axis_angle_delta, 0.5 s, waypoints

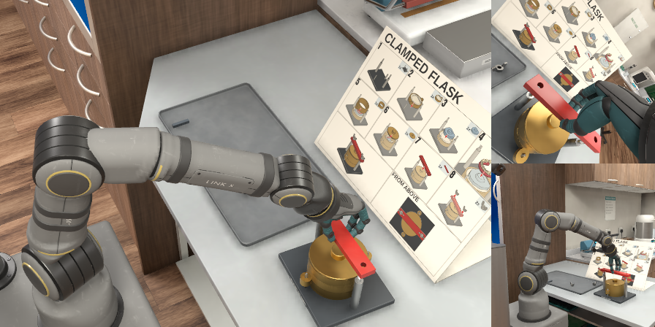R 497 -141 139, 1 -2 -100, 100 -7 2, 22, tips 12 22 104, 17 57 105, 4 57 106. Base. Camera 27 -698 1038, 32 62 -72, 89 -46 0

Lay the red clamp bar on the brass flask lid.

position: 0.0 0.0 -0.1; rotation: -0.10 -0.51 0.85 0.3; gripper: 0.8; thumb: 0.3 2.3 -0.8; index: 0.0 -1.5 -0.5; middle: 0.0 -0.9 -0.3
